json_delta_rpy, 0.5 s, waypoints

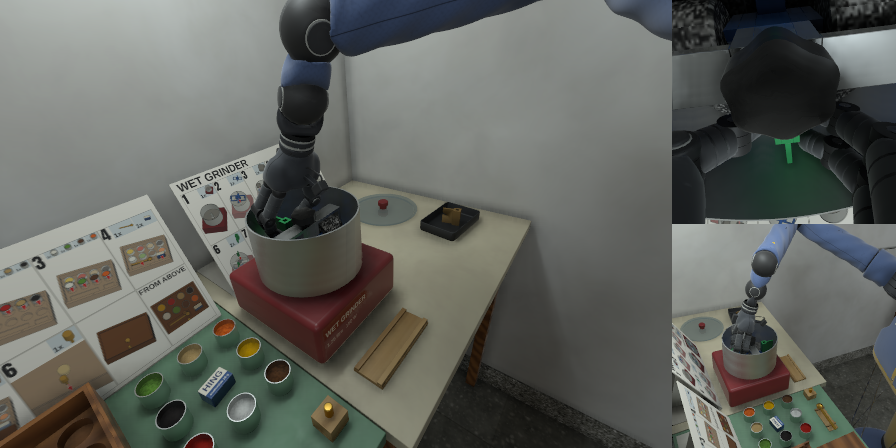R 778 -107 984, 31 15 -94, -17 98 10, 27, tips 0 -26 176, 15 25 178, -15 24 178. Base. Camera 233 76 1303, 75 -42 -51, -53 -84 -9

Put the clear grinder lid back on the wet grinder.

{"arm": {"position": {"x": 8.5, "y": -5.3, "z": 80.0}, "rotation": {"roll": -0.4, "pitch": 0.3, "yaw": 0.2}, "grip": 0.32, "thumb": {"thumb_x": 0.0, "thumb_y": -10.1, "thumb_z": 0.0}, "index": {"index_x": 0.0, "index_y": 10.0, "index_z": 0.0}, "middle": {"middle_x": 0.0, "middle_y": 11.0, "middle_z": 0.0}}, "base": {"forward": 0.0, "left": 0.6, "turn_left": 0.0}}
